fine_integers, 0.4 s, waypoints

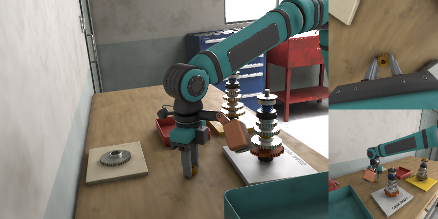R 647 506 16, 0 0 -100, -33 -94 0, 31. Camera 554 1173 402, 21 -93 -32, -98 -19 -8
64689,50621,1619,30962,-5236,-6,3083

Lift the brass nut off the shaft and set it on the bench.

64688,50623,1419,31013,-5102,38,4683
